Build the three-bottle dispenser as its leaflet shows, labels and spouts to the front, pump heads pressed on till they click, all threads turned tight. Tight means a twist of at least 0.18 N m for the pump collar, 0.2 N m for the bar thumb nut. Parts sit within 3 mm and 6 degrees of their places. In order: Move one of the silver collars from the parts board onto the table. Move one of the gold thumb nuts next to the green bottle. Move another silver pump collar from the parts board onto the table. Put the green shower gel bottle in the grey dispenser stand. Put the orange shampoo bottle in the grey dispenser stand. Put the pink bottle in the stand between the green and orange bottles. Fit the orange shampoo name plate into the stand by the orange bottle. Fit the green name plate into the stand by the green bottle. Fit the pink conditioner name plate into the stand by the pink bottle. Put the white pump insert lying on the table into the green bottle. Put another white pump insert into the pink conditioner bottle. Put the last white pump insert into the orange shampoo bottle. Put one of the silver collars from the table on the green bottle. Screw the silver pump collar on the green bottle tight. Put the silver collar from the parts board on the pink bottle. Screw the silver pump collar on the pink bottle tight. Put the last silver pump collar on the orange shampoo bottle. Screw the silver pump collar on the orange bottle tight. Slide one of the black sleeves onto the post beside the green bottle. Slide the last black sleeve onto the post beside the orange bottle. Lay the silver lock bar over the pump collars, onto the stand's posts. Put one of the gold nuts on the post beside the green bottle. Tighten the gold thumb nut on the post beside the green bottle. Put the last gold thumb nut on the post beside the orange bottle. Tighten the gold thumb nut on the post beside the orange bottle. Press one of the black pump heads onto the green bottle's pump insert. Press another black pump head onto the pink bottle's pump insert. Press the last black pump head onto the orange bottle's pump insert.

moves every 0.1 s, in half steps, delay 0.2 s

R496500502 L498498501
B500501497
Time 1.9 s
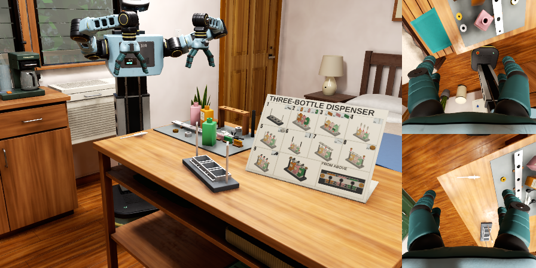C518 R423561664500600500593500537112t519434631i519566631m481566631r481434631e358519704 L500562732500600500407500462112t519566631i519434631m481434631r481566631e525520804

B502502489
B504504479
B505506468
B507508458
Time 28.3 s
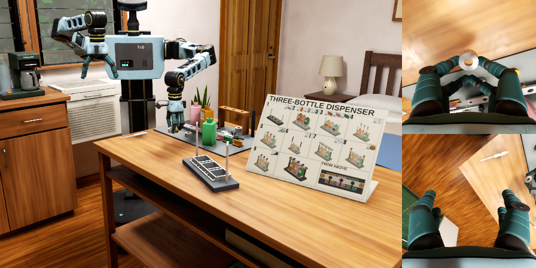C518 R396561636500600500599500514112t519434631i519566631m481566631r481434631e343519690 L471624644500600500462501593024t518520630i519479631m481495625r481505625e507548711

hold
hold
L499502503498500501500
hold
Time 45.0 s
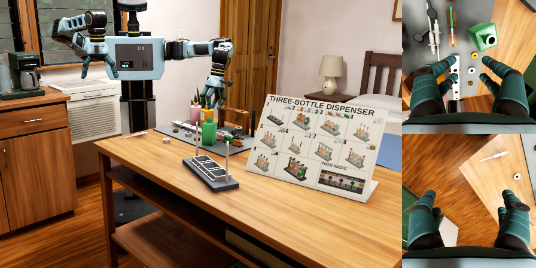C518 R396561636500600500599500514112t519434631i519566631m481566631r481434631e343520690 L516595650481597484436476427044t519530631i519470631m481471631r481529631e530541736

L640502583497424560500e526520581
L628526596500428561500
L612546604504432561500
L593560605506438560500
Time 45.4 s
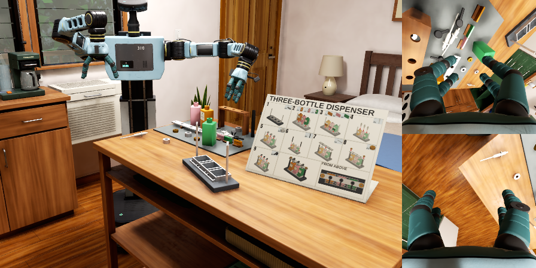C518 R396561636500600500599500514112t519434631i519566631m481566631r481434631e343520690 L539589659463588469482460410043t519530631i519470631m481471631r481529631e535544749

L573568602508444559500
L556578599511448560500
L543582595513452561500
L527572578512462553500
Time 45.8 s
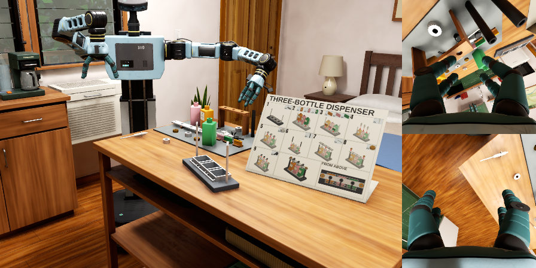C518 R396561636500600500599500514112t519434631i519566631m481566631r481434631e343520690 L555598674449573455528465411043t519530631i519470631m481471631r481529631e538548761

L515558560511470544500
L504548543509478536500
L501544536508480532500
L499544532508482529500
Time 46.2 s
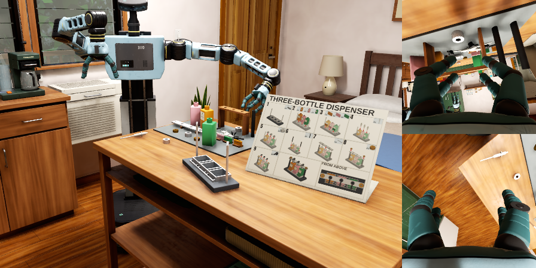C518 R396561636500600500599500514112t519434631i519566631m481566631r481434631e343520690 L560610687440559447556484419043t519530631i519470631m481471631r481529631e538552764

L495538525507486521500
L491528518505490513500
L491516509
hold
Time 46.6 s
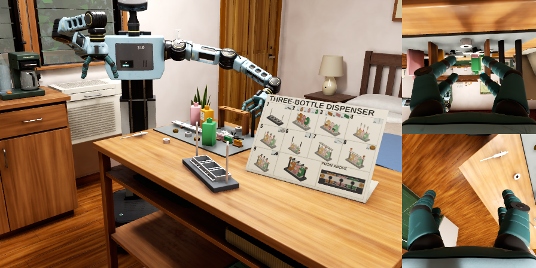C518 R396561636500600500599500514112t519434631i519566631m481566631r481434631e343520690 L561616692436552443565497424043t519530631i519470631m481471631r481529631e537558763

L495502503501500502500
hold
hold
L496498502
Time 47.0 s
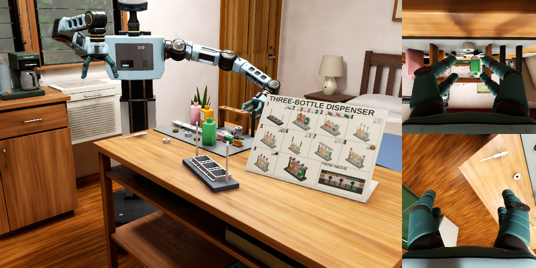C518 R396561636500600500599500514112t519434631i519566631m481566631r481434631e343520690 L560618693436550442567500426043t519530631i519470631m481471631r481529631e537560764

hold
hold
L496496500
L494496501
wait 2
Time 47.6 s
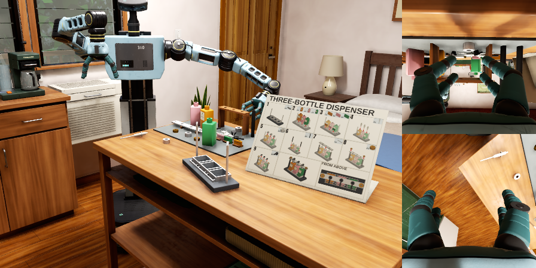C518 R396561636500600500599500514112t519434631i519566631m481566631r481434631e343520690 L560619692436550442567501426043t519530631i519470631m481471631r481529631e537560764

hold
L496500500
L485508492
L472518481499500498500
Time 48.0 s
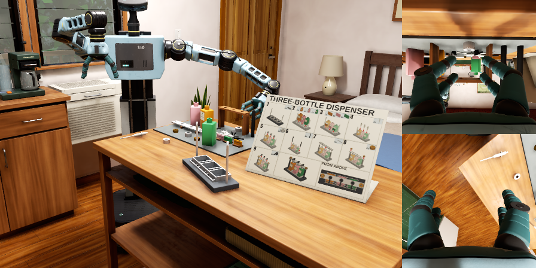C518 R396561636500600500599500514112t519434631i519566631m481566631r481434631e343520690 L559618692436550442567501426043t519530631i519470631m481471631r481529631e537560764

L459528469
L452534460
L446538456
L446538456
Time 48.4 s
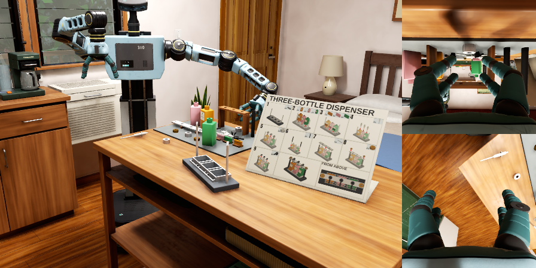C518 R396561636500600500599500514112t519434631i519566631m481566631r481434631e343520690 L555622689436550442567500426043t519530631i519470631m481471631r481529631e537560764

L457530464e492524493
L469520475e493522495
hold
hold
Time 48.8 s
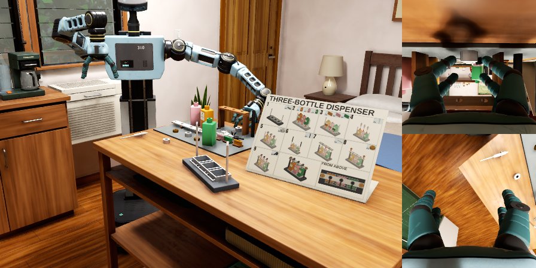C518 R396561636500600500599500514112t519434631i519566631m481566631r481434631e343520690 L548628682436550442567500426043t519530631i519470631m481471631r481529631e536563763

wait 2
L496498502
hold
L496498502t500494500i500506500m500506500r500494500
Lt500488500i500512500m500512500r500488500
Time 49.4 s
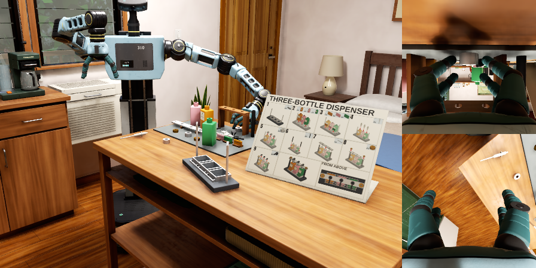C518 R396561636500600500599500514112t519434631i519566631m481566631r481434631e343520690 L547629681436550442567500426043t519530631i519470631m481471631r481529631e535565763

Lt500488500i500512500
Lt500493498i500512497m500511497r500488497
Lt500484493i500527488m500524489r500475489
Lt500474487i500541476m500535479r500465478
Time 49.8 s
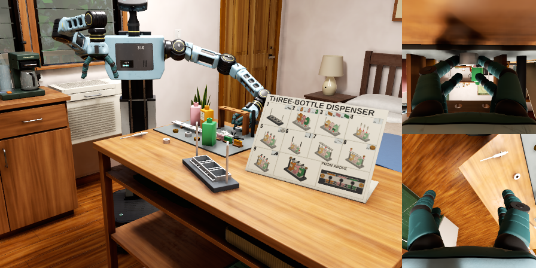C518 R396561636500600500599500514112t519434631i519566631m481566631r481434631e343520690 L547629681436550442567500426028t519521632i519477632m481481631r481519631e535565763

Li500538477m500528482r500472481
Lt500473488i500540477m500522487r500478486
Lt500475489i500539478m500520488r500479487
Li500538479r500480488
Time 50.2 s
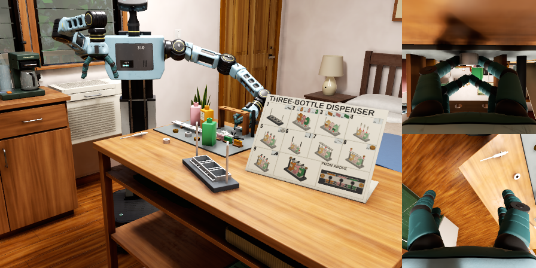C518 R396561636500600500599500514112t519434631i519566631m481566631r481434631e343520690 L547629681436550442567500426024t519520630i519480631m481495625r481505625e535565763

Li500537479m500519488
Lt500476490i500537480m500519489r500481488
Li500536481m500518490r500482489
Lt500477491i500535482m500517490
L496494502t500478491r500483490
L496492502i500534482
L499488503i500534483m500516491r500484490
L501488506
L507490519
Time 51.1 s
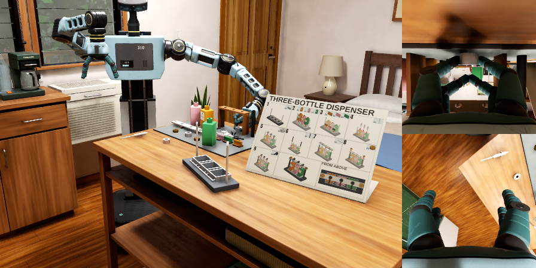C518 R396561636500600500599500514112t519434631i519566631m481566631r481434631e343520690 L546628681436550442567500426025t519520630i519480631m481495626r481505626e536564763

L516492530
L520496539
L524496542
L523498544
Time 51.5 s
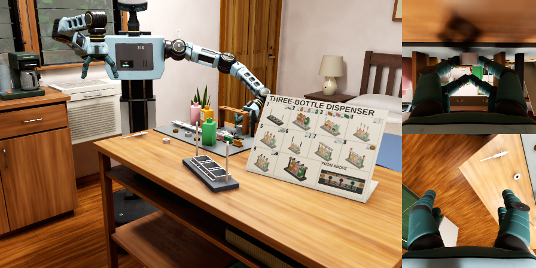C518 R396561636500600500599500514112t519434631i519566631m481566631r481434631e343520690 L548627683436550442567500426025t519520630i519479631m481495626r481505626e536563764

L525496543t500479492i500533484m500515491r500484491
L523496544
L521496541
L514488531
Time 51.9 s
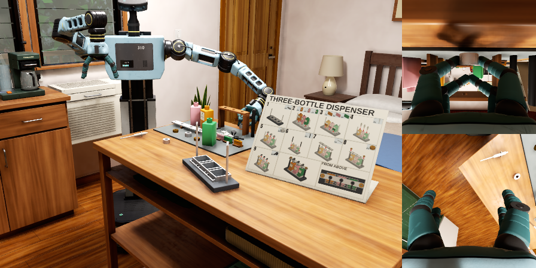C518 R396561636500600500599500514112t519434631i519566631m481566631r481434631e343520690 L553627690436550442567500426025t519520630i519479631m481495626r481505626e536562766

L507474517
L502448504496502497500m500515492r500485491
L500422491490506489500i500532484
L501400475475516474500
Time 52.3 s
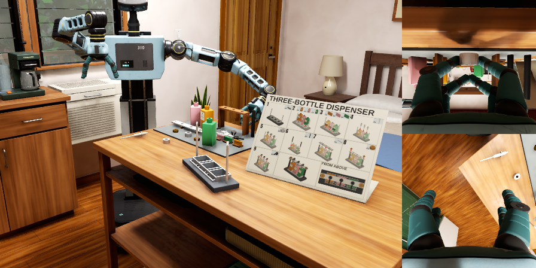C518 R396561636500600500599500514112t519434631i519566631m481566631r481434631e343520690 L555625694436550442567500426025t519520630i519479631m481495626r481505626e537561768

L500384457461528455500
L498380440445540436500
L497382429434548421500
L494384420426554410500
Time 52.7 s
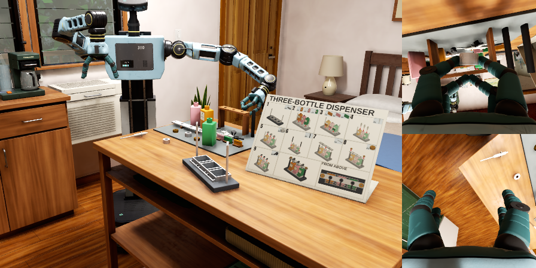C518 R396561636500600500599500514112t519434631i519566631m481566631r481434631e343520690 L556610690439552441558479421025t519520630i519479631m481495626r481505626e538553771

Re504504498 L492384410423560403500e499524489
L489386400422564398500e495564469
L486394395425564395500e492580446
L480400387426564392500
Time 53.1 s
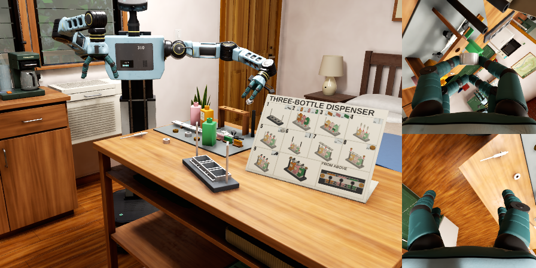C518 R396561636500600500599500514112t519434631i519566631m481566631r481434631e343520690 L555592676446556437510431429025t519520630i519479631m481495626r481505626e538548771

L468408381429566388500
L456418381432568386500
L446430384436568385500
L436444389440570385500t500480493i500532485m500514492r500486492
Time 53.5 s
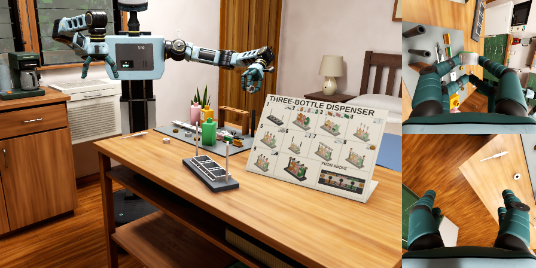C518 R396561636500600500599500514112t519434631i519566631m481566631r481434631e343520690 L553577658456559432444423469025t519520630i519479631m481495626r481505626e537559761

L427458394444570383500
L417474401447570381500
L411490406451572379500
L402506416454572377500i500530486m500513493
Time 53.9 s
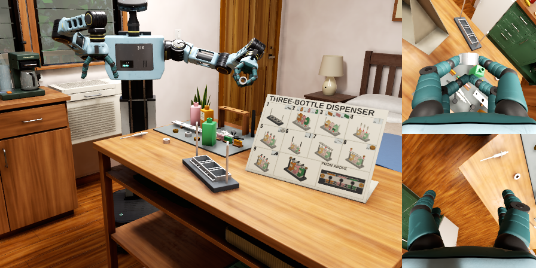C518 R396561636500600500599500514112t519434631i519566631m481566631r481434631e343520690 L543569640467561427406471518025t519520630i519480631m481495626r481505626e533562748

L395522424459572377500t500481493r500487493
L387538435462572375500m500512493e481518472
L380552443467572375500i500529486r500488493e481520476
L376566452470572373500i500529487m500512494e482520478
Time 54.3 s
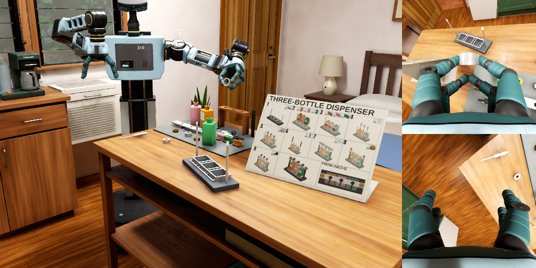C518 R396561636500600500599500514112t519434631i519566631m481566631r481434631e343520690 L529570626479560423425540552025t519521631i519480631m481495626r481505626e529564740

L374580462475570373500
L374592471478570372500
L374600479483570371500
L378608487487568371500
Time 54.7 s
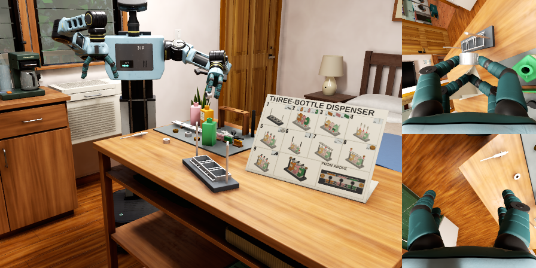C518 R396561636500600500599500514112t519434631i519566631m481566631r481434631e343520690 L511580618491558419493580559025t519521631i519480631m481494626r481505626e527567736

L384612493490566372500
L394614499492562376500
L405616504495558381500
L416626507498552391500
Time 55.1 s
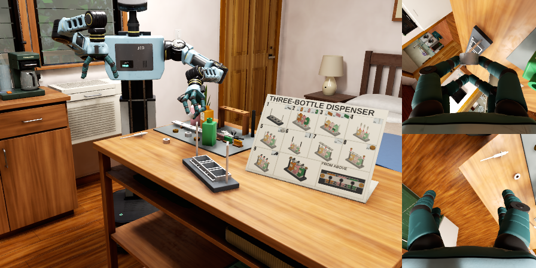C518 R396561636500600500599500514112t519434631i519566631m481566631r481434631e343520690 L493597615501555417566562542025t519521631i519480631m481494626r481505626e522572732

L426634509500544405500
L446618508501530432500
L465594507500516462500e463528485
L483558507500506482500
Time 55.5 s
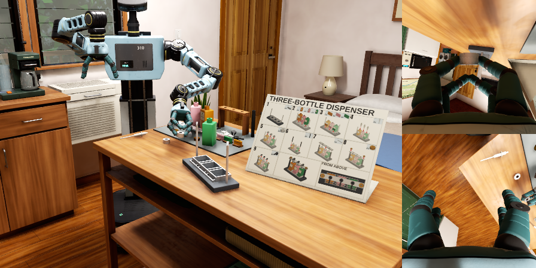C518 R396561636500600500599500514112t519434631i519566631m481566631r481434631e343520690 L480617615509551414598512517025t519521631i519480631m481494626r481505626e516578728

hold
hold
hold
hold
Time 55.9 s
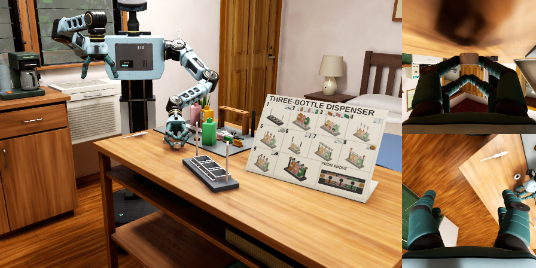C518 R396561636500600500599500514112t519434631i519566631m481566631r481434631e343520690 L477627616511550414599500512025t519521631i519480631m481494626r481505626e511582726

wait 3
L501498502
L504498503
Lt500482494i500528487m500511494r500489494
hold
hold
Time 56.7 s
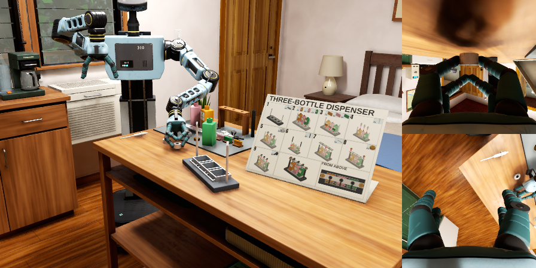C518 R396561636500600500599500514112t519434631i519566631m481566631r481434631e343520690 L477627616511550414599500513025t519521631i519480631m481494626r481505626e511582726

hold
L499500503
L499504503i500527488m500510494
L499506503502500499500t500483494m500510495r500490495
L499508503
L499510503m500509495
